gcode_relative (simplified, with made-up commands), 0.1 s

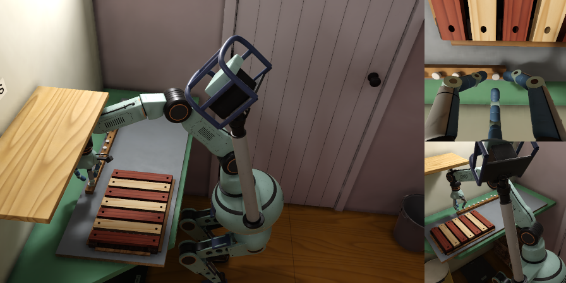R 547 131 81, -1 0 -100, 58 82 -1, 33, tips 0 -25 146, 21 12 146, -21 12 146. Base. Camera 182 1256 1262, -7 -76 -65, -100 3 6

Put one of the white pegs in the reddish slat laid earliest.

G91 G1 X1.7 Y0.5 Z-1.4 A0.0 B0.0 C0.0 S35.8
